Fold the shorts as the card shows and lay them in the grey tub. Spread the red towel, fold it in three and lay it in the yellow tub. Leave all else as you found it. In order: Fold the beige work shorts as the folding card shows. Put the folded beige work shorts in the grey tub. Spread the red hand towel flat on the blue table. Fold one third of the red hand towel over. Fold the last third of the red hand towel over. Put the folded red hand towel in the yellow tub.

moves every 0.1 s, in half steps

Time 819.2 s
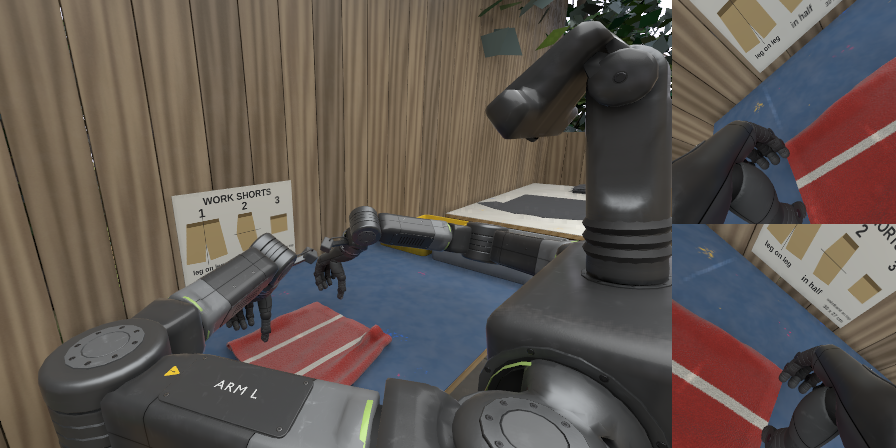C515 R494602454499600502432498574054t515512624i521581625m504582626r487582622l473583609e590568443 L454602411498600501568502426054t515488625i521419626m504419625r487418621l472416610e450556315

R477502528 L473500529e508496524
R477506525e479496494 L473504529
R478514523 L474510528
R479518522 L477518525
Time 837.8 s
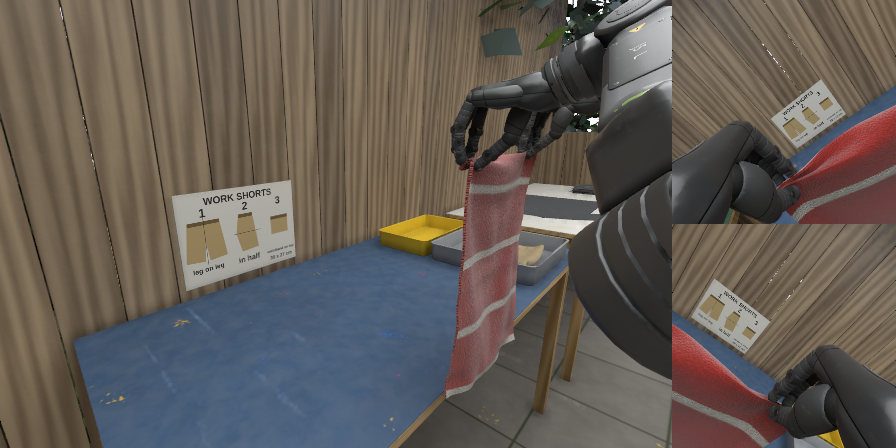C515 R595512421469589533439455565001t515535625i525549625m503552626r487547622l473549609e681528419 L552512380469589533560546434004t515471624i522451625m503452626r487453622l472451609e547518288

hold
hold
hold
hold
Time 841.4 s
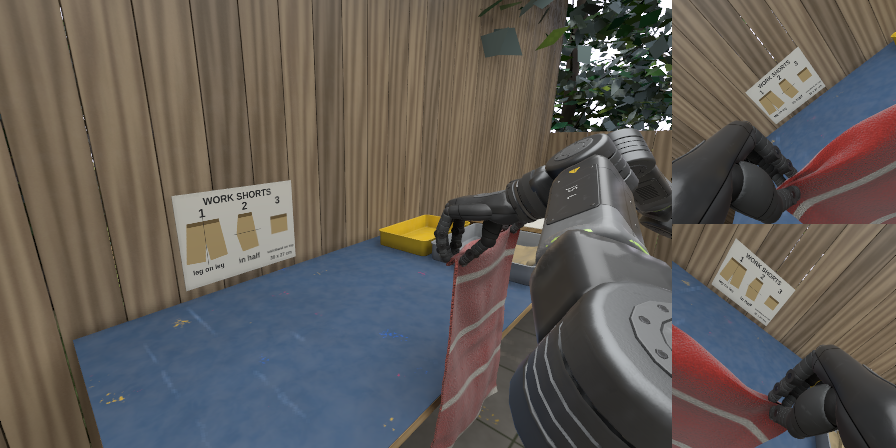C515 R592553424477594525436467569001t515535625i525549625m503551626r487547622l473549609e685549425 L550553383476594526563535431004t515471624i522451625m503452626r487453622l472451609e539536286

R488552513494500495500e501522501 L492552509494500495500e493520504
R486552515494500495500e499520501 L489552512494500495500e497520506
R486552515496500496500e499524501 L489552512494500495500e496522507
R486552515496500496500e494528500 L488552513494500495500
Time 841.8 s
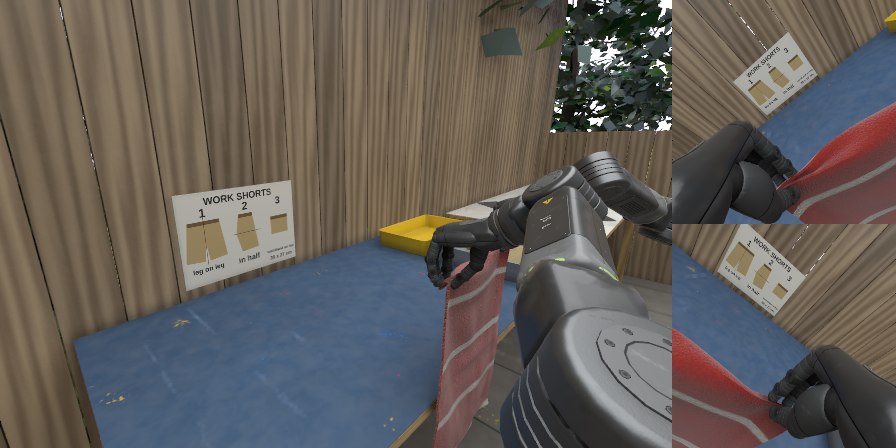C515 R589565427481596521435472570001t515535625i525549625m503551626r487547622l473549609e684554425 L547565386480596521565529429004t515471624i522451625m503452626r487453622l472451609e538541287

R485550516494500495500e493524499 L486552515494500495500
R485550516494500495500e493522499 L486552515494500495500
R485550516494500495500e493522499 L488552513494500495500
R486550517496500496500e491522497 L488550513494500495500
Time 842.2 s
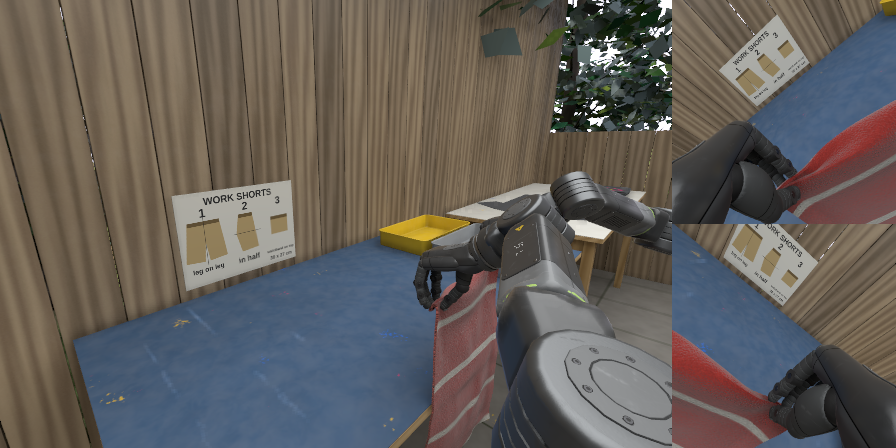C515 R586576431485598516434478571001t515535625i525549625m503551626r487547622l473549609e683559425 L544577389484597517566523428004t515471624i522451625m503452626r487453622l472451609e538546290

R485548516496500496500 L486548515496500496500
R484550517496500496500 L485550516496500496500
R481548520494500495500 L482550516494500495500
R479546522496500496500 L484548517494500495500
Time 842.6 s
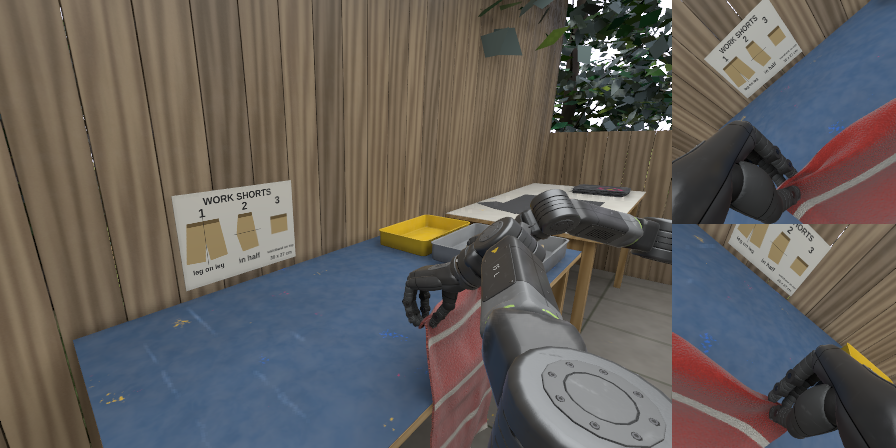C515 R583586435488598513433483572001t515535625i525549625m503551626r487547622l473549609e681563424 L541586392487598514566519427004t515471624i522451625m503452626r487453622l472451609e538551292

R479548522496500496500 L482550519494500495500
R481546523496500496500 L481548520496500496500
R479544522496500496500 L481546520496500496500
R481540520496502496500 L482542519494498495500e508514521
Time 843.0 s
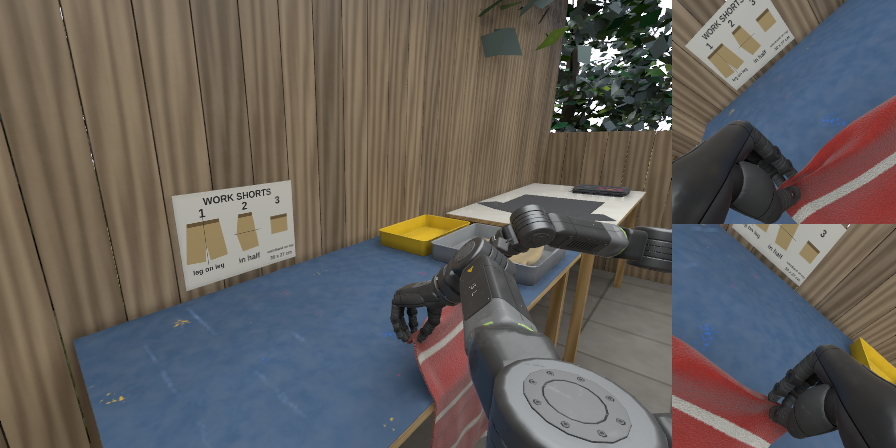C515 R577598440492599509433488573001t515534625i525549625m503551626r487547622l473549609e677568423 L536599397491599509567512427004t515471624i522451625m503452626r487453622l472451609e539557296

R482538519496500496500 L482538519496498496500
R482534519496500496500 L482534519496500496500
R484530517497500497500e480504492 L484530517
R485524516499500499500 L485524516498500496500
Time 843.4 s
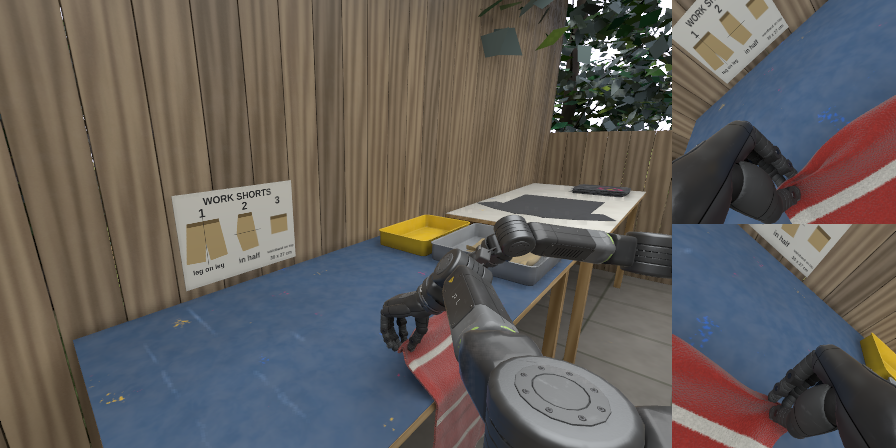C515 R574606445495600506432493573001t515534625i525549625m503551626r487547622l473549609e672570421 L533606402494600506567508427004t515471624i522452625m503452626r487453622l472451609e541559301

R488520513499500499500 L486520512497500497500
R490518510 L490516510
R495514509499500499500 L492512509499500499500
R496508504 L495508506
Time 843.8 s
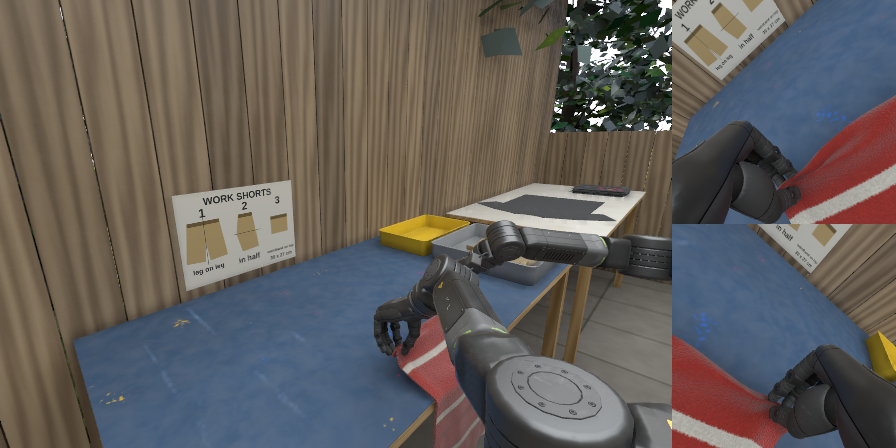C515 R571610447497600504432495573001t515534625i525549625m503551626r487547622l473549609e669571420 L530610404496600504567505426004t515471624i522452625m503453626r487453622l472451609e543561304

R497504503 L496504504
R499500501
hold
hold
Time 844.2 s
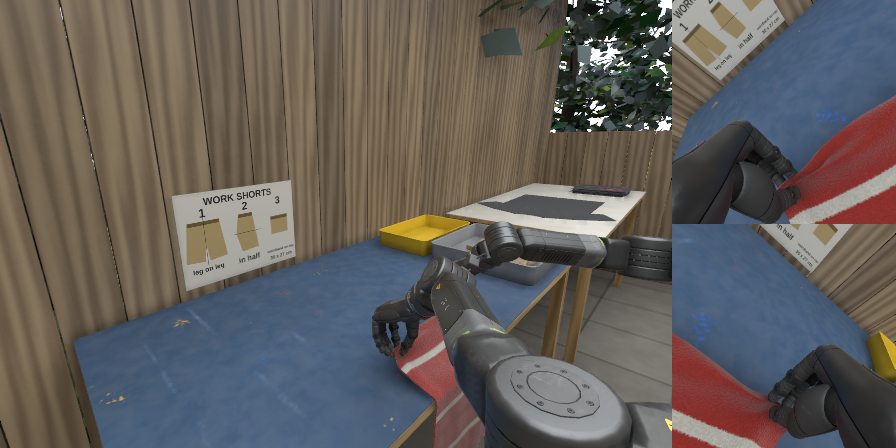C515 R571610447497600504432494573001t515534625i525549625m503551626r487547622l473549609e669571420 L530611405496600504567506426004t515471624i522452625m503453626r487453622l472451609e543562305

hold
B503500500
B510500500
B518500500
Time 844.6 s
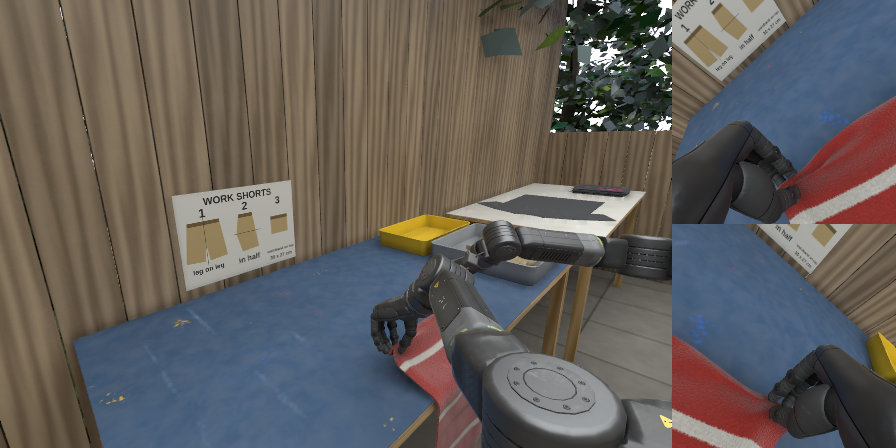C515 R570610449496600505432494573001t515534625i525549625m503551626r487547622l473549609e667571421 L528610406496600504567506426004t515471624i522452625m503453626r487453622l472451609e542562306

L497502503499500499500 B525500500
R499502501 B533500500
B540500500
B545500501
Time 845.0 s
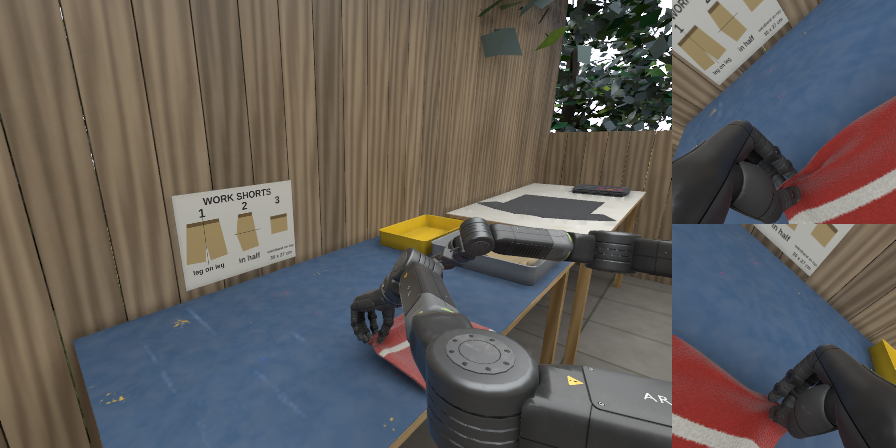C515 R559610460496600504432494573001t515534625i525549625m503551626r487547622l473549609e658571431 L518611418496600504567505426004t515471624i522452625m503453626r487453622l472451609e533562316

B550500501
B553500500
B556500500
B557500500
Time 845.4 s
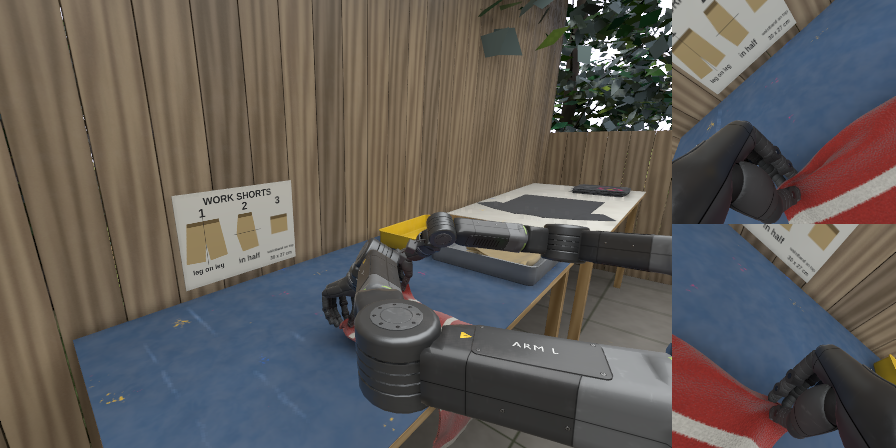C515 R543610478496600504432494573001t515534625i525549625m503551626r487547622l473549609e642571447 L501611435497600504568505426004t515471624i522452625m503453626r487453622l472451609e517562333

B558500501
B556500501
B556500501
B552500500
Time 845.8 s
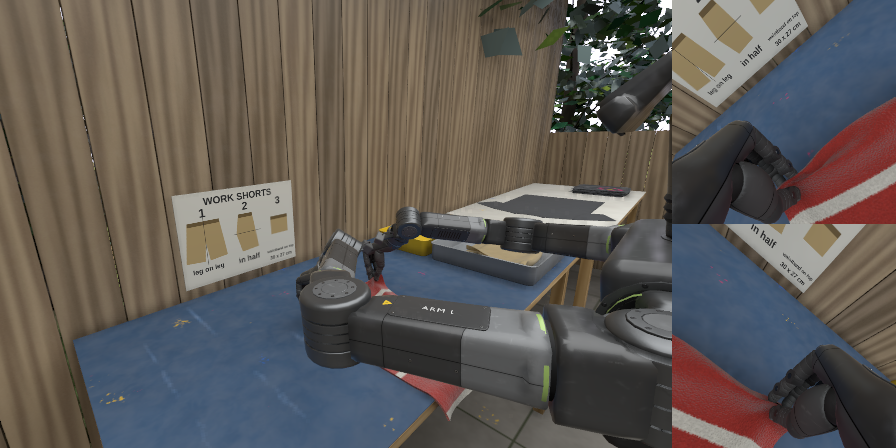C515 R526610495496600504432494573001t515534625i525549625m503551626r487547622l473549609e625571466 L484611452496600504568505427004t515471624i522452625m503453626r487453622l472451609e500562350

B548500500
B543500500
B538500500
B530500500
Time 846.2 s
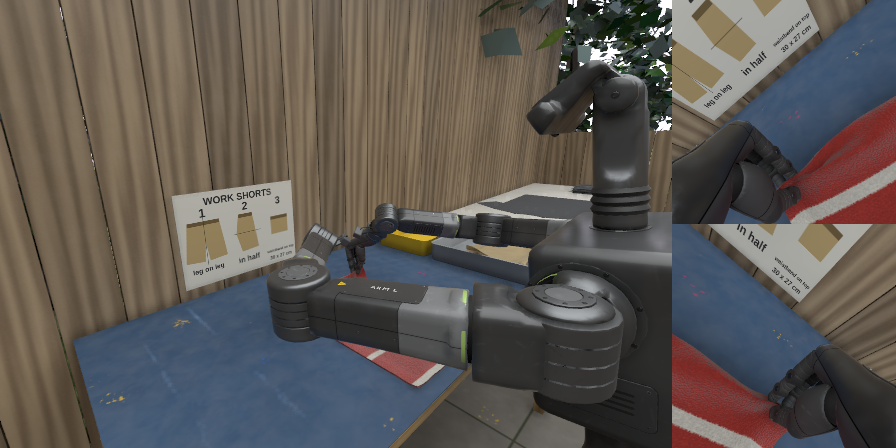C515 R513611509497600504432495573001t515534625i525549625m503551626r487547622l473549609e612571480 L472611466497600504568505427004t515471624i522452625m503453626r487453622l472451609e487562364

B523500500
B515500500
B507500500
hold
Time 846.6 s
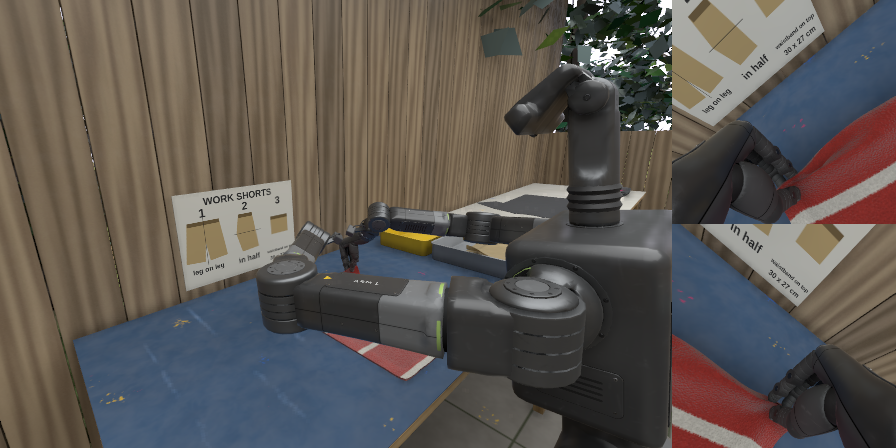C515 R509610513496600504432494573001t515534625i525549625m503551626r487547622l473549609e608571485 L468611470497600504568505427004t515471624i522452625m503453626r487453622l472451609e482562369

hold
hold
hold
hold
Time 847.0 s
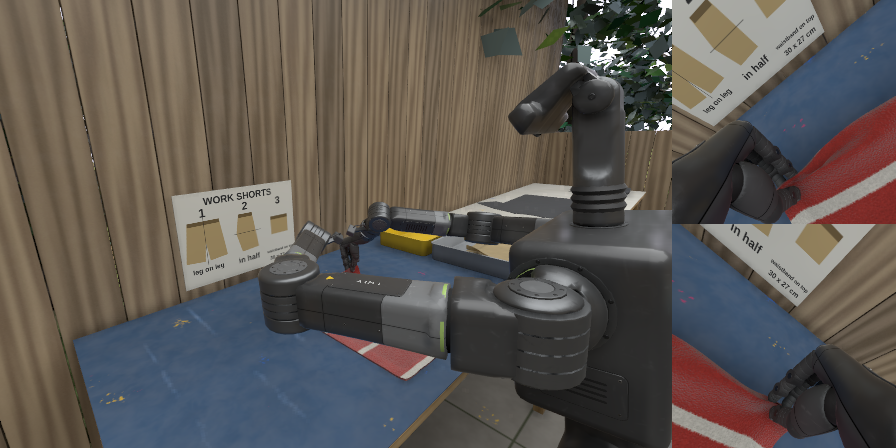C515 R510610512496600504432494573001t515534625i525549625m503551626r487547622l473549609e607571485 L469611469497600504568505427004t515471624i522452625m503453626r487453622l472451609e482562370

hold
hold
hold
hold
hold
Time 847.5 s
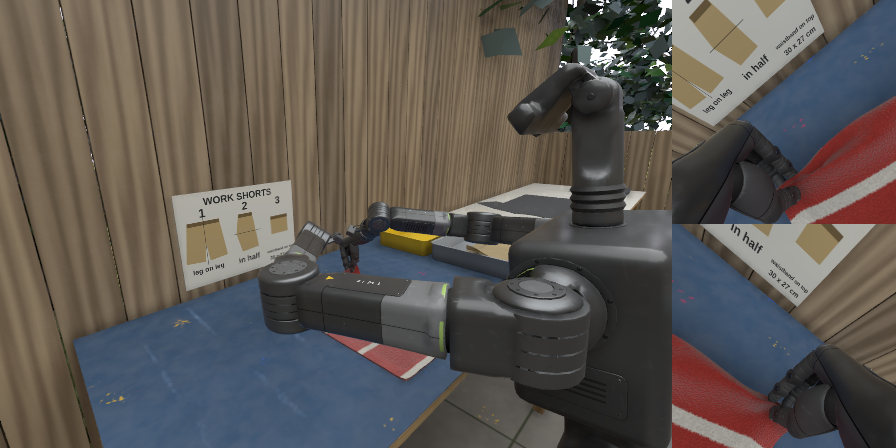C515 R510610512496600504432494573001t515534625i525549625m503551626r487547622l473549609e607571485 L469611469496600504568505427004t515471624i522452625m503453626r487453622l472451609e482562370

E500511
E500531
E500550
E500552
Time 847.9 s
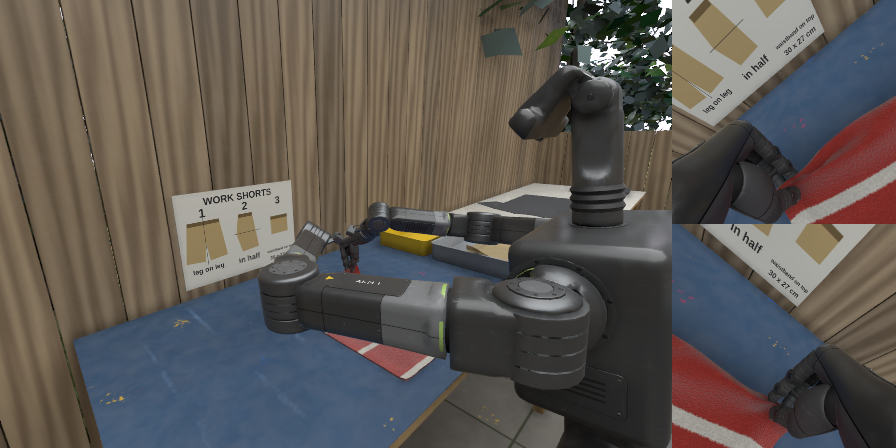C515 R510610512496600504432494573001t515534625i525549625m503551626r487547622l473549609e607571485 L468611469497600504568505427004t515471624i522452625m503453626r487453622l472451609e482562370

hold
hold
hold
hold
hold
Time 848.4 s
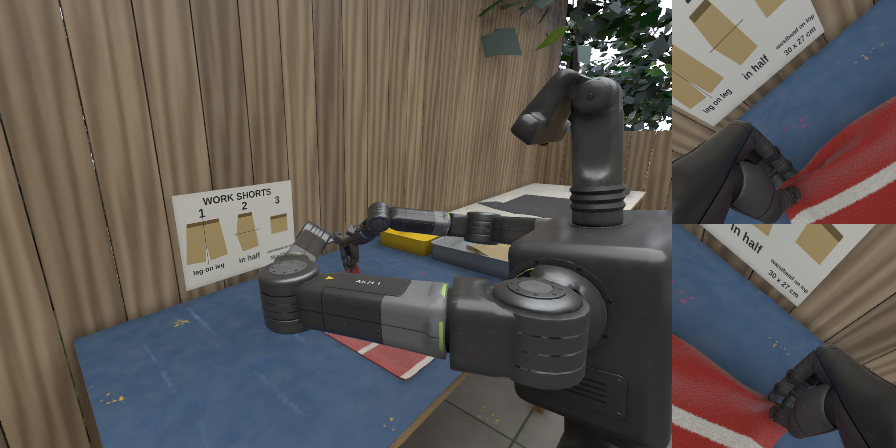C515 R510610512496600504432494573001t515534625i525549625m503551626r487547622l473549609e607571485 L469611469497600504568505427004t515471624i522452625m503453626r487453622l472451609e482562370

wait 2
R501498499 L501498499
R500502500 L500502500
R499508501 L497506503
R497510503499500499500 L497508503499500499500
R497508503 L497508503
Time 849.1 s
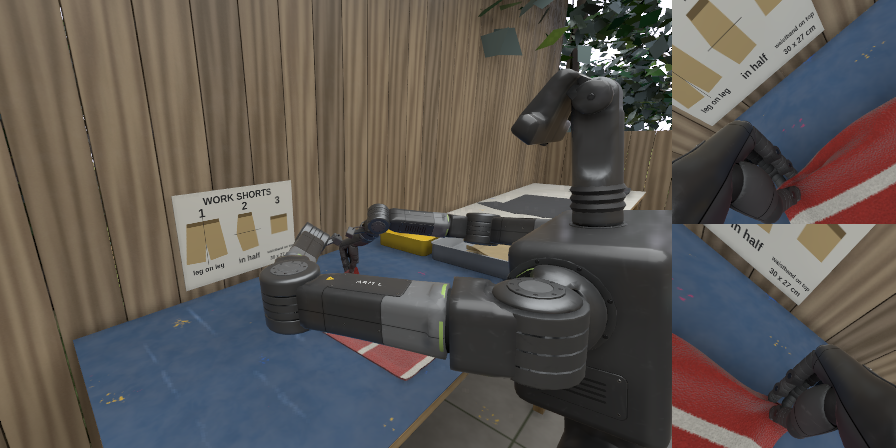C515 R509612513497600504432495573001t515534625i525549625m503551626r487547622l473549609e607572485 L468612470497600503568505427004t515471624i522452625m503453626r487453622l472451609e483563370

R499506501 L497508503
R499508501 L497508503
R499508501499500499500 L497506503
R497508503 L497506503499500499500
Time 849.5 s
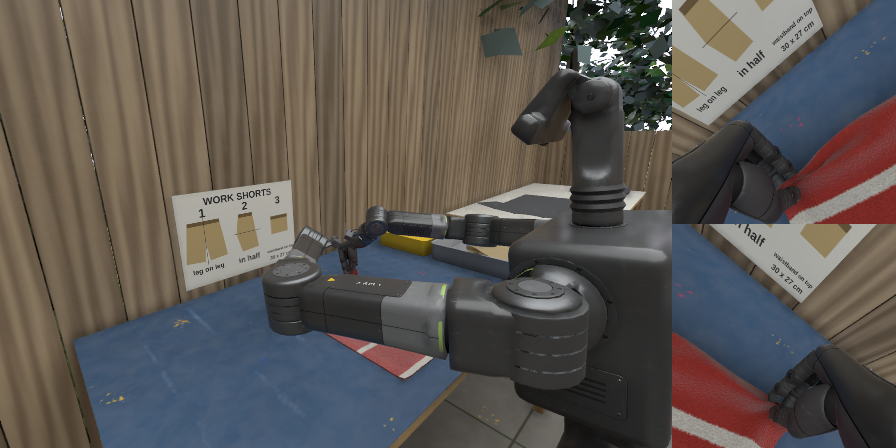C515 R508614514498600503432496573001t515534625i525549625m503551626r487547622l473549609e606572484 L467615471497600503568504427004t515471624i522452625m503453626r487453622l472451609e483564371

R497506503 L497506503
R499506501 L497506503
R499508501 L497508503
R499508501499500499500 L497508503
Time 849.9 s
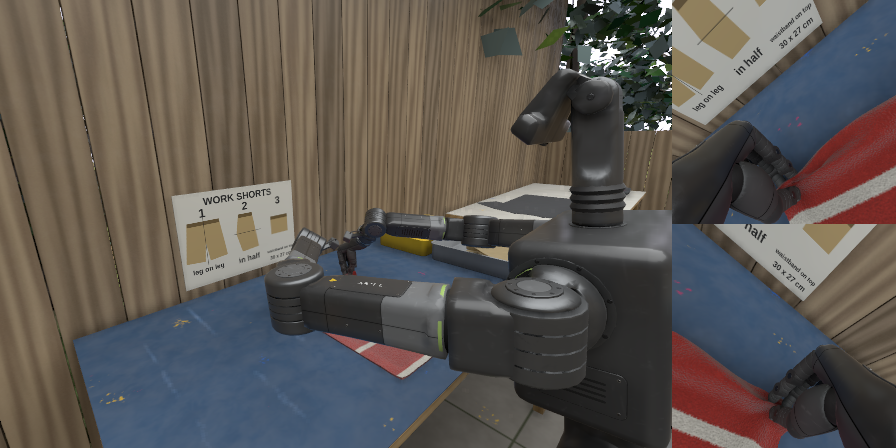C515 R508616515498600503432496573001t515534625i525549625m503551626r487547622l473549609e604573483 L466617472498600502568503427004t515471624i522452625m503453626r487453622l472451609e484565373

R497508503 L497508503499500499500
R497508503 L497506503
R499508501 L497506503
R499508501500502500500 L497508503
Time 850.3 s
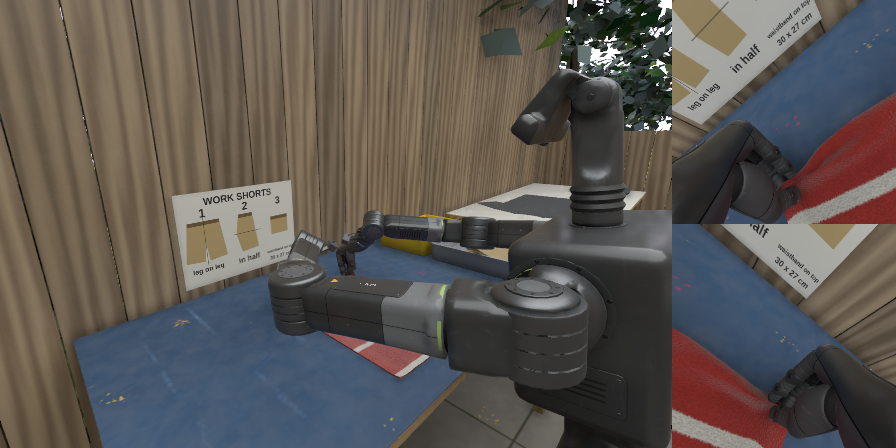C515 R507619515498600502432497573001t515534625i525549625m503551626r487547622l473549609e603574483 L465619473498600502568502426004t515472624i522452625m503453626r487453622l472451609e485566374

R497508503499502499500 L496508502
R499506501 L497504500
R500504500 L500502500499500499500
hold
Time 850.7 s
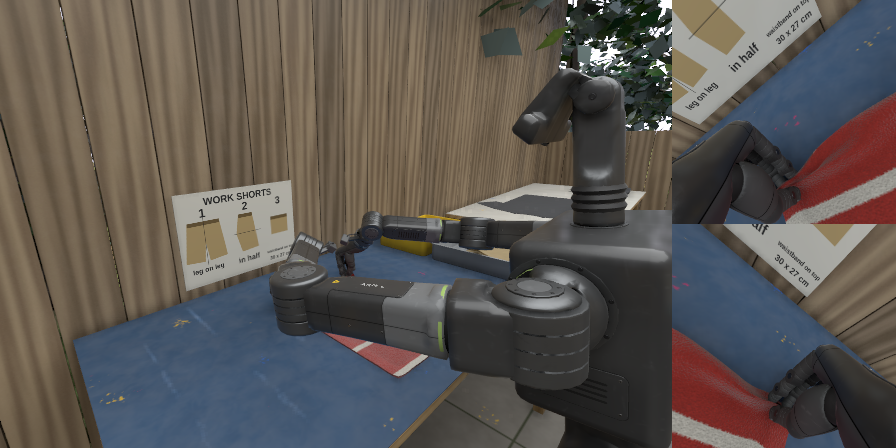C515 R506619516499600501432498574000t515534625i525549625m503551626r487547622l473549609e602574482 L465620473499600502568502426004t515471624i522452625m503452626r487453622l472451609e486566375

R501498499 L501498499500500500500
L501498499
R501500499
hold
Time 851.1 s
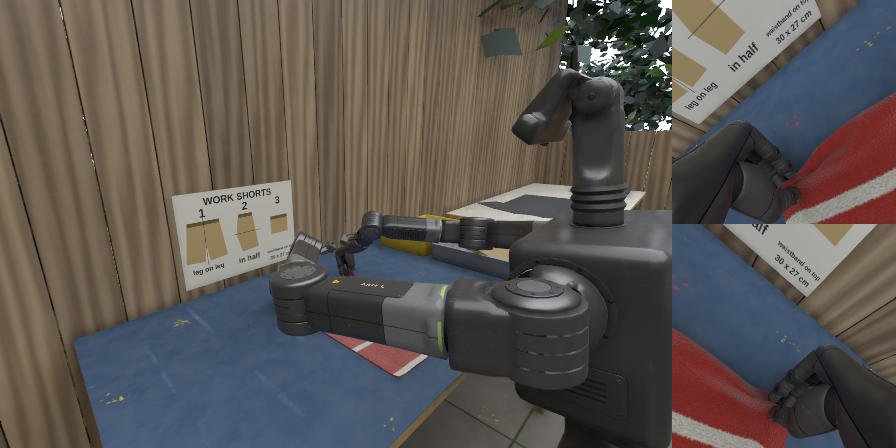C515 R506619516499600501432498574001t515534625i525549625m503551626r487547622l473549609e602574482 L465620473499600502568502426004t515471624i522452625m503452626r487453622l472451609e486566375

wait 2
L500500500l500499500
R500502500t502520493i496493497m501499498r499508501l497507502 L499500501t501483495i499505498m501499499r499492501l498493502
R497502503t500496499i498512502m501512500r498525503l496522503 L497500503t500502499i500483502m500481501r498479502l497478503
R497502503t500477500i498532501m500532501r498532502l498530501 L497500503497500500500t500517500i501465502m500467500r499466501l499469501
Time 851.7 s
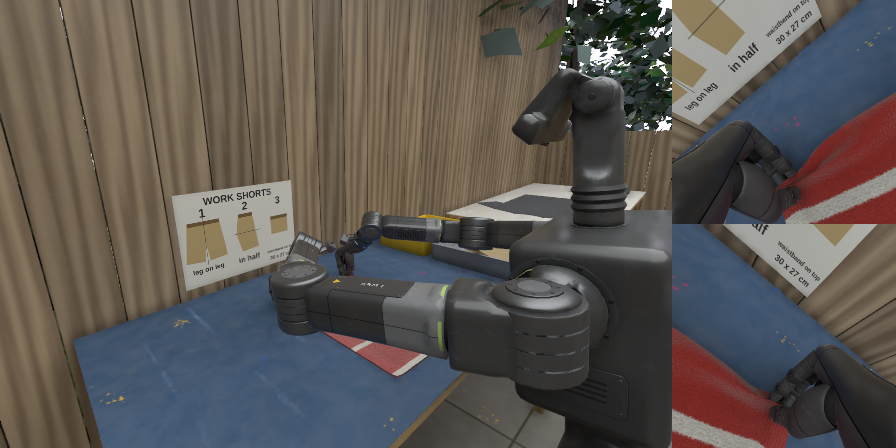C515 R506619516499600501432498574002t514535625i523550626m504553626r487551623l471553610e601574482 L465620474499600502568502426006t515471624i522451625m503450626r487449622l471447610e486567376

R497500503t501472499i499532500m500527499r500525499l502528498 L497500503t500521500i499469500m501471500r501471499l502471498
R499498504499500499500t500476499i497525497r502513498 L497498503t500522500i499481498m501485499r502483498
R500498503i497520496m500508499r502508497l502509498 L499496501t500515499i499492498m501492499r502493498l502492498
R499498501t500497500i499507499m500504500l501504499 L499496501500500500500t499510499l501497499
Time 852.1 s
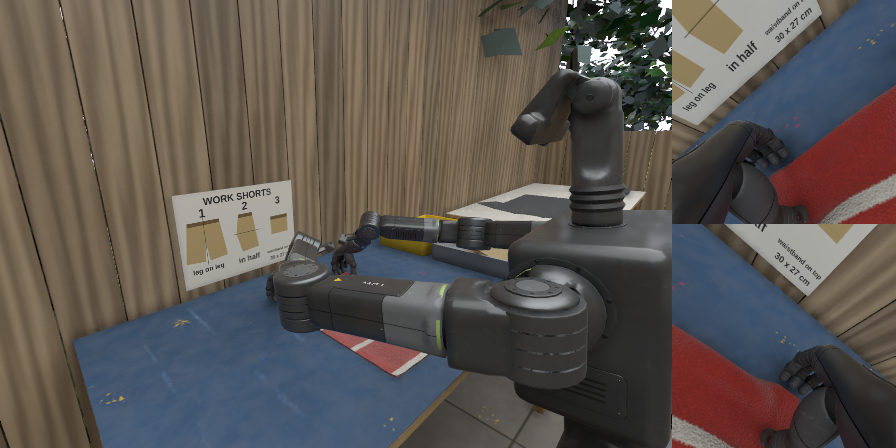C515 R505620517500600500432500574060t515508624i520585624m504582625r487581623l472585609e600574481 L463620475499600500568501426060t516494624i521418625m504419626r487417622l472415609e487566377

R497498500t500501500i501500501 L499496501t499505499r500498500
R497498500 L497498503t499499500
R497498500500498500500i501496501r500501500 L497498503499500499500t500494501
R497498503i500498500 L497498503t500493501
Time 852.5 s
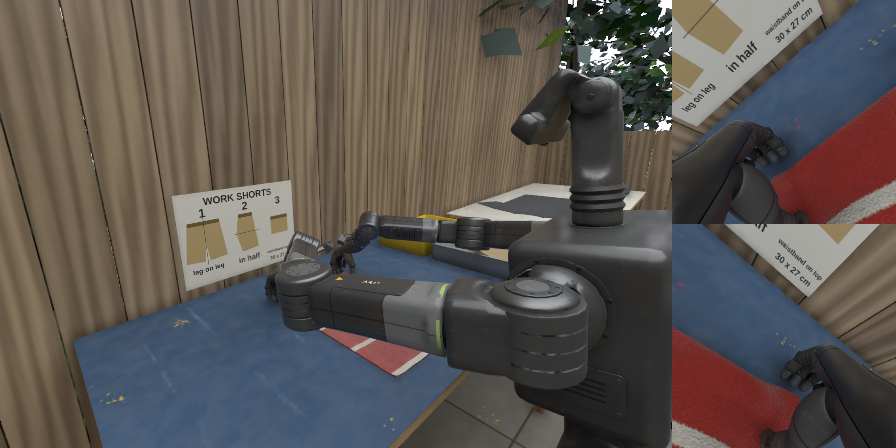C515 R505620518500600500432500573061t515508624i521585625m504584625r487584621l472587609e599574480 L463620476500600499568500426065t514496624i521416625m504416626r487415622l472413609e488566378

R499498504499500499500
R497498503 L499498501
R499498501 L497498503
R499498501
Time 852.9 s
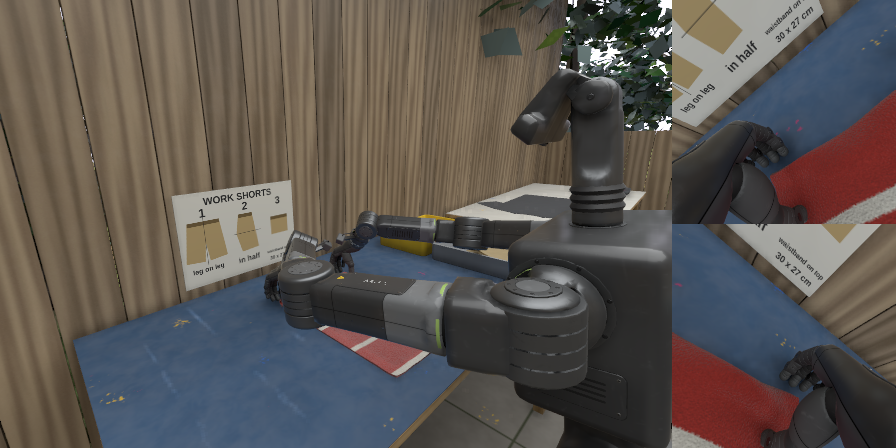C515 R504620519501600500432501573060t515509624i521584625m504584625r487585621l472587609e597573480 L462620476500600499568499426061t515491624i521416625m504416626r487415622l472413609e489566380

R497498503500500500500 L500498503499500499500
R497498503t500501501 L497498503
R499498501 L497498503t501499500
R499498501499500499500 L499498501
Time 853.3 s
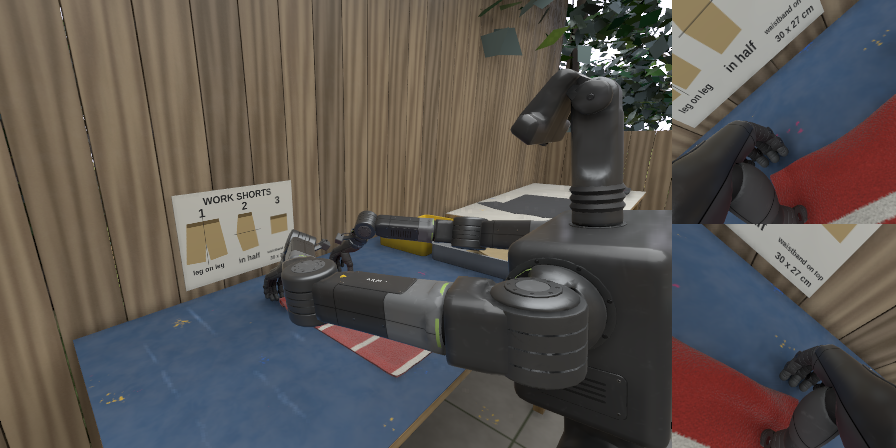C515 R503621519501600499432501573061t515509625i521584625m504584625r487585621l472587609e596573479 L461620477501600498568498427061t515491624i521416625m504416626r487415622l472413609e490566381

R499498501 L499498501
R499500501 L499500501
R497500503 L499500501499500499500
L499498501
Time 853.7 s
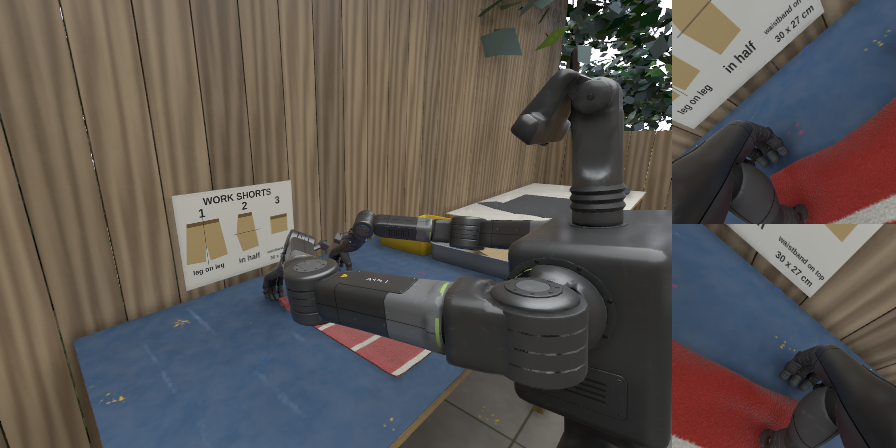C515 R502621520502600498432502573061t515508625i521584625m504584625r487585621l472587609e594572478 L461621478501600498568498426060t515491624i521416625m504416626r487415622l472413609e491567383

Rt501502499 L499498501
R500498500 Lt500499501
hold
R501498499
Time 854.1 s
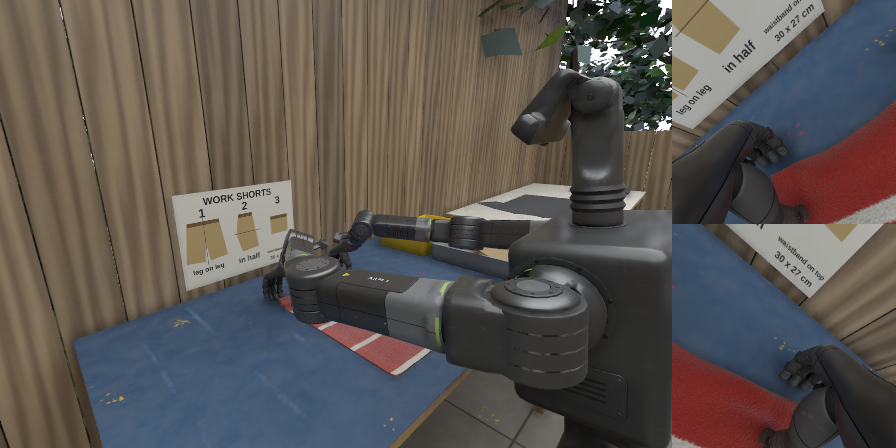C515 R502621520502600498432502573060t515510624i521584625m504584625r487585621l472587609e593572477 L460620478501600498568497426060t515491625i521416625m504416626r487415622l472413609e491566383

Lt499499500
R501494499 L501494499
R501488499 L501488499
R501480499t500501501 L500480497501500501500
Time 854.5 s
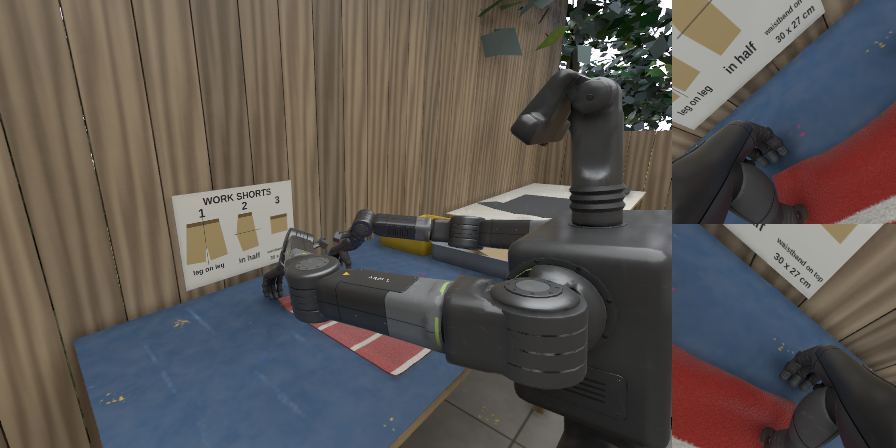C515 R502620521502600499432502573059t516510624i521584625m504584625r487585621l472587609e593572477 L460619479501600498568497426060t515490625i521416625m504416626r487415622l472413609e491566383

R503474500t500500501 L500474497
R503468500t499499500 L500468497
R503464500501500501500 L501466499501500501500t501501500
R501458499 L501462499
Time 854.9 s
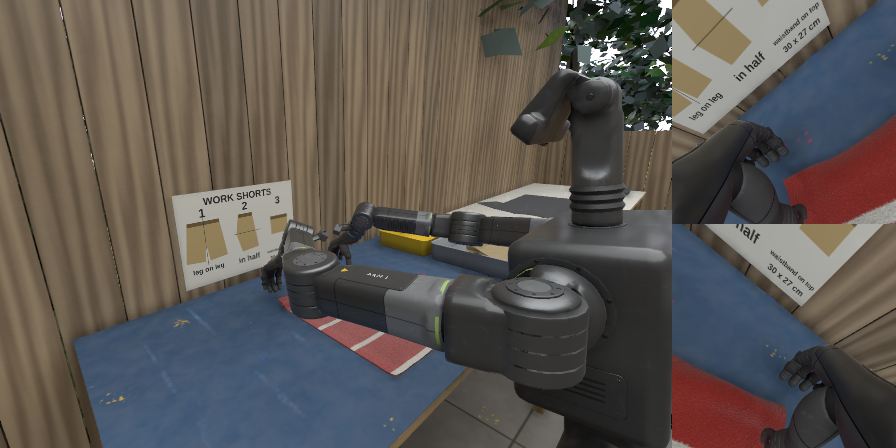C515 R502613521501600499432501573060t515509624i521584625m504584625r487585621l472587609e594569478 L460613479500600499568499426060t515490625i521416625m504416626r487415622l472413609e490564383

R504458498501502501500 L503460497501500501500
R503460497 L501460496503500500500
R504464496501500501500 L503464494503500500500
R510470490 L510468490501500501500
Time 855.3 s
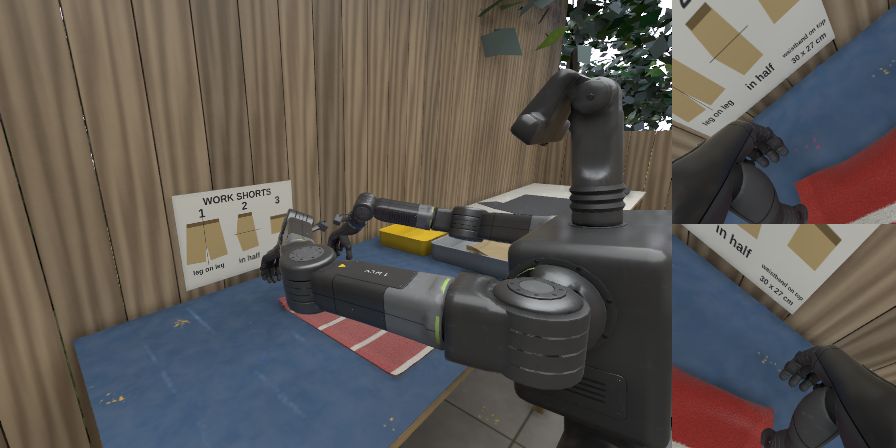C515 R502605521500600500432500574060t515509624i521584625m504584625r487585621l472587609e594566479 L460605478500600500568500426060t515491625i521416625m504416626r487415622l472413609e489560381

R518474484501500501500 L518472481e488482481
R526474475 L525474471501500501500
R534474467e540496522 L530472465
R540478461e543496521 L536476459
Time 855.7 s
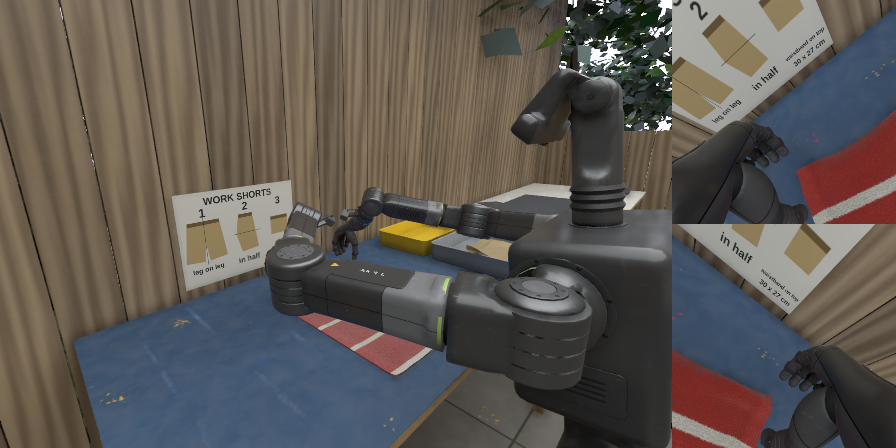C515 R508600515499600501432499574060t515509624i521584625m504584625r487585621l472587609e601565483 L466600472499600501568502427060t515491625i521416625m504416626r487415622l472413609e485557375

R541480459500500500500 L540478458500500500500
R541482456 L541482456
R545486455500500500500 L541488456500500500500
R544490456 L539490459
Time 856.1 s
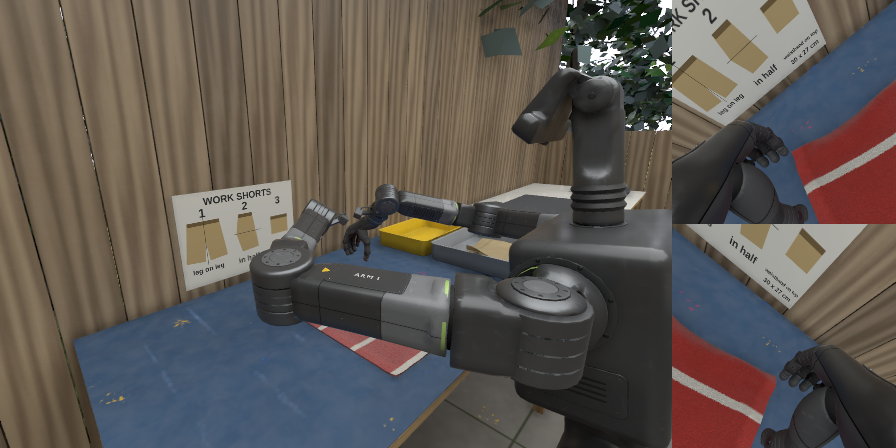C515 R517597506499600502432498574060t515509624i521584625m504584625r487585621l472587609e611566487 L474597463498600502568502427060t515491625i521416625m504416626r487415622l472413609e481556366

R541492459 L537494461
R537494461 L534496464500500500500e491494478
R536498462500500500500 L533498465
R534500464e527500506 L533498465
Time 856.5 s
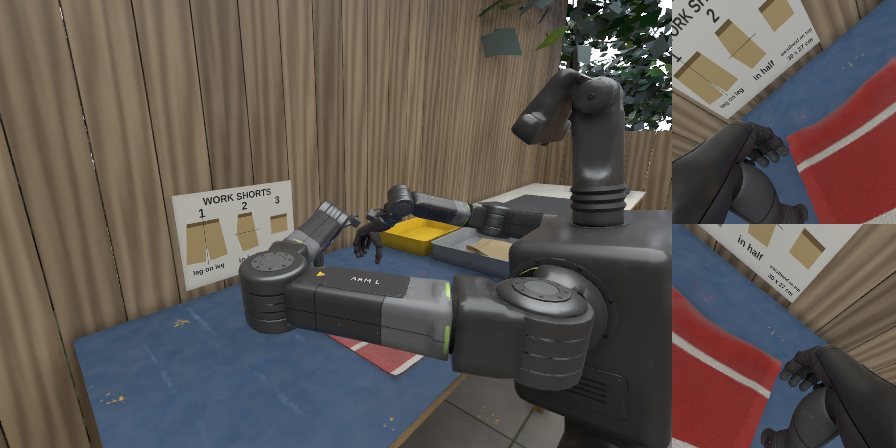C515 R525597498498600502433497574060t515509624i521584625m504584625r487585621l472587609e619567489 L481597455498600502568503427060t515491625i521416625m504416626r487415622l472413609e478555360

R534498464 L534500464
R534498464 L536500465
R533500462 L534500464
R534500464 L534500464
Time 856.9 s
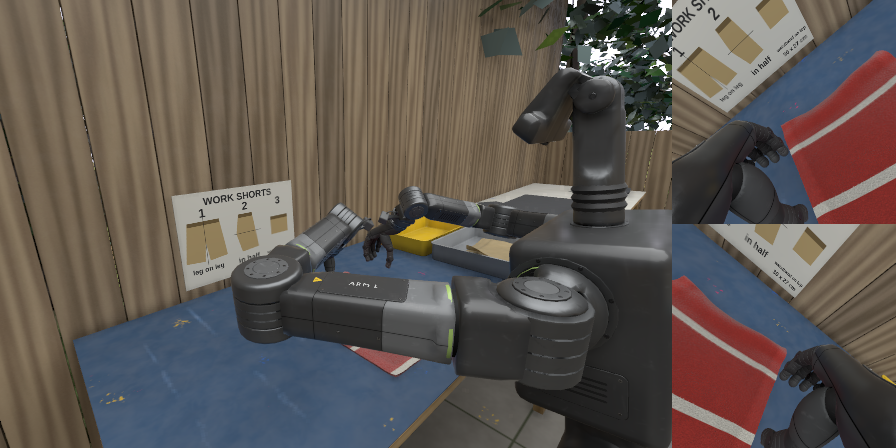C515 R532597490498600502433497574060t515509624i521584625m504584625r487585621l472587609e624568490 L489597448498600502568503427060t515491625i521416625m504416626r487415622l472413609e477555355

R534502464 L534502464
R533502465 L533504468
R529502467 L530504471
R525504471 L526502472e497496489
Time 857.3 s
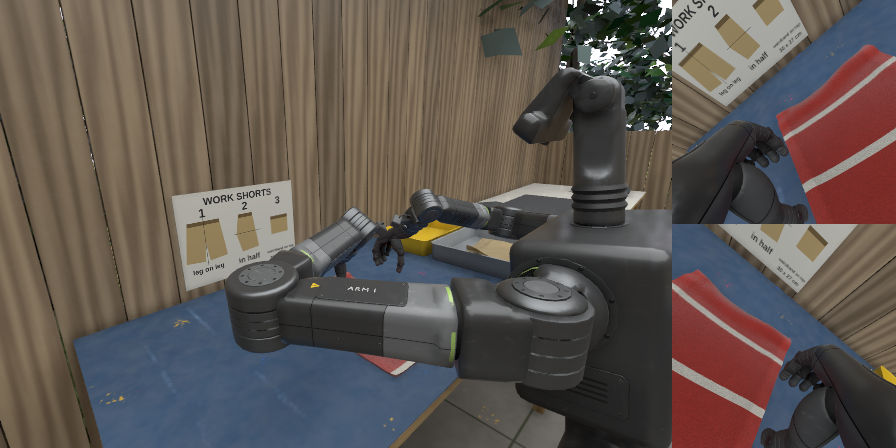C515 R538598484498600502433497574060t515509624i521584625m504584625r487585621l472587609e628569490 L494598442498600502568503427060t515491625i521416625m504416626r487415622l472413609e476556352

R522504474e513498501 L523502475e495494490
R519502480 L519502480
R517500483 L515502484
R512502487 L511502488
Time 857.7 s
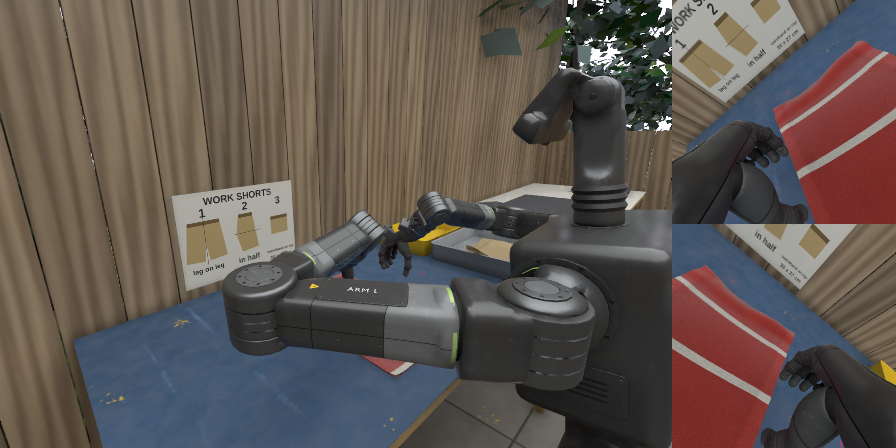C515 R542599479498600502432498574060t515509624i521584625m504584625r487585621l472587609e631569491 L499599437498600502568503427060t515491625i521416625m504416626r487415622l472413609e476556350

R507500490 L508500491
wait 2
R501498499
hold
L501498499
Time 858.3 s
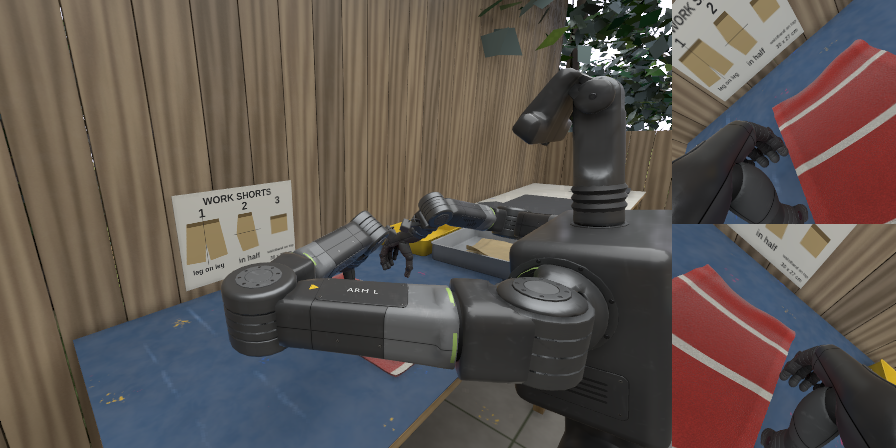C515 R543599478499600502433498574060t515509624i521584625m504584625r487585621l472587609e631569491 L499599437498600502568502427060t515491625i521416625m504416626r487415622l472413609e476556350

R504500496 L504500496
R507504493 L507504493
R511508488 L510508490
R514510485 L514510488
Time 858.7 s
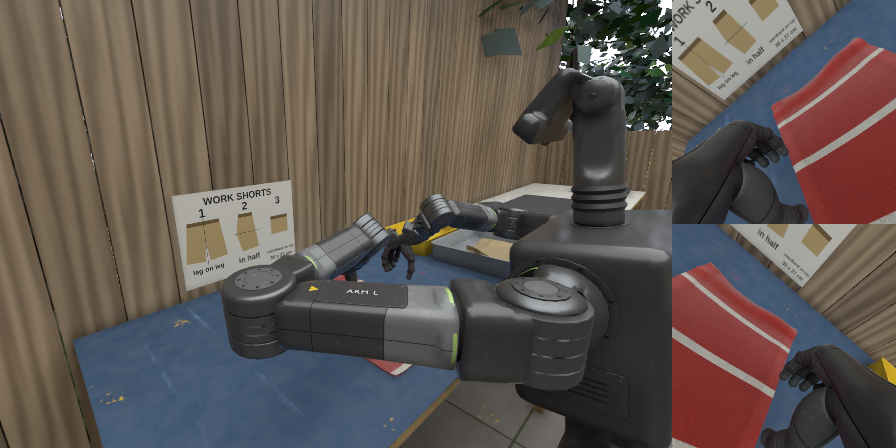C515 R544600477499600502432498574060t515509624i521584625m504584625r487585621l472587609e632570491 L500600436498600502568502427060t515491625i521416625m504416626r487415622l472413609e475557349

R515516484 L517516485
R515520481 L518520484
R516524480 L518524481
R518526481500498500500 L517526483
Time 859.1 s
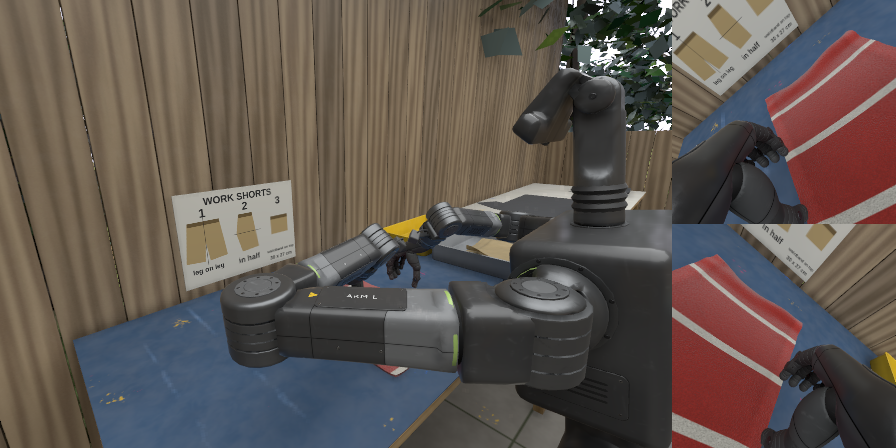C515 R548605473499600502432498574060t515509624i521584625m504584625r487585621l472587609e634572490 L504605432498600502568502427060t515491625i521416625m504416626r487415622l472413609e475559348

R515526484 L514526485500502500500
R512526487 L512526487
R510530490 L510528490
R507530493 L507530493e500510500
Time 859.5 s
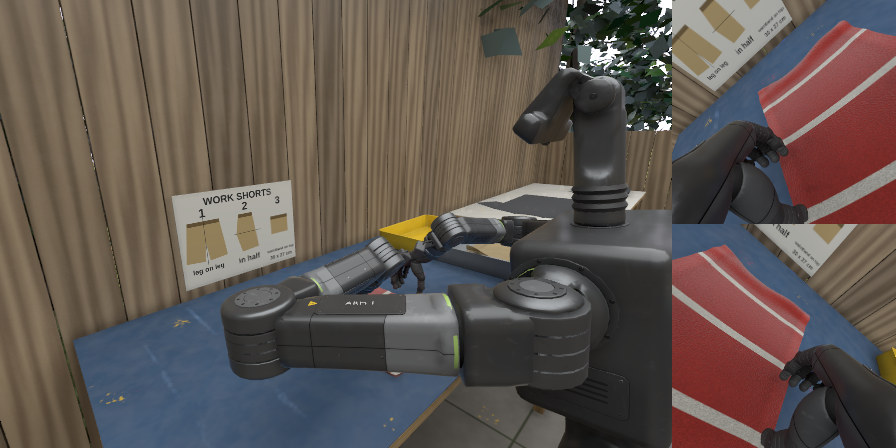C515 R550612470499600502432498573060t515509624i521584625m504584625r487585621l472587609e636576490 L507612430498600502567502426060t515491625i521416625m504416626r487415622l472413609e475563347

R504530496 L506530494
R504528496e506508497 L504528496
R504524496 L503524497
R503518497 L503520497
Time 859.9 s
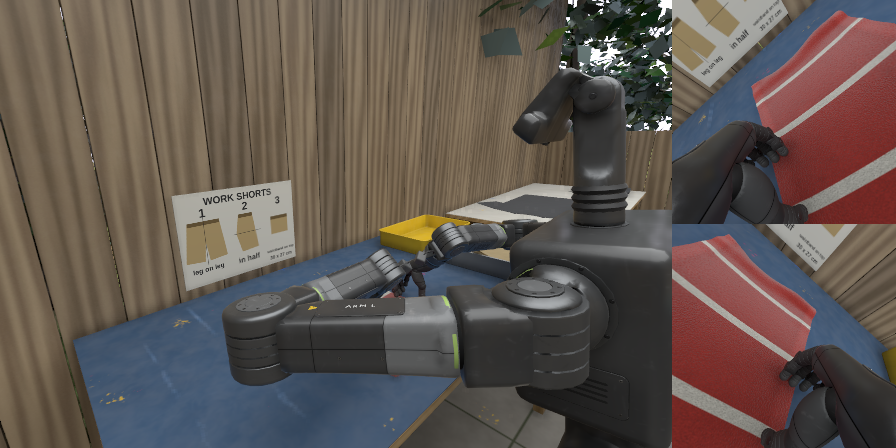C515 R550618470499600502432498573060t515509624i521584625m504584625r487585621l472587609e638578489 L507618429498600502567502426060t515491625i521416625m504416626r487415622l472413609e476565347

R500516497 L503516497
R500510500 L501508499
R501504499 L500502500
hold
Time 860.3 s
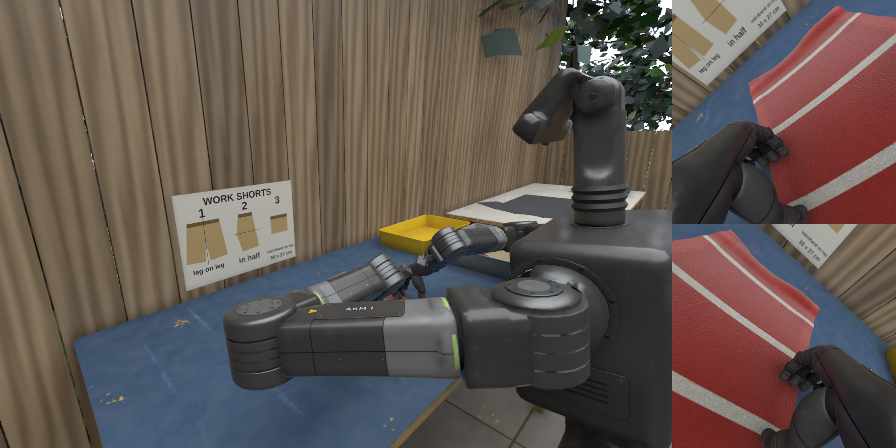C515 R550620470499600502432498573060t515509624i521584625m504584625r487585621l472587609e638580489 L507620429498600502567502426061t515491625i521416625m504416625r487415622l472413609e476567347

hold
Lt500498500i500502500m500501500r500505500l500504500
Lt500493499i500504500m500502499r500507500l500506500
Rt500500501 Lt500489499i500507500m500504499
L501500499t500491499r500504500l500504500
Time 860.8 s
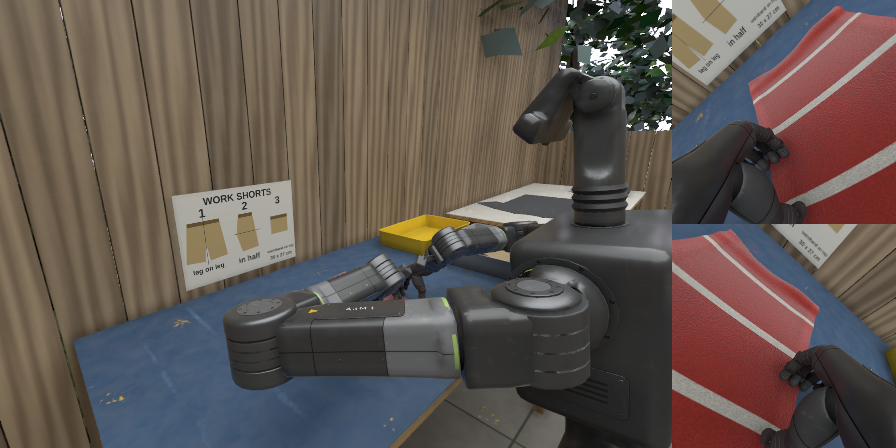C515 R550620470499600502432498573060t515509624i521584625m504584625r487585621l472587609e638580489 L507620429499600502567502426052t515486624i521419625m504418625r487421622l472419609e476567347

R501502499 L501502499i500504500m500504500r500505500l500505500
R501504499t501500500 L501502499i500503500m500504500r500506500l500506500
R501506499 L501502499t500500501
Rt501499500 Lm500503501r500503500l500503500
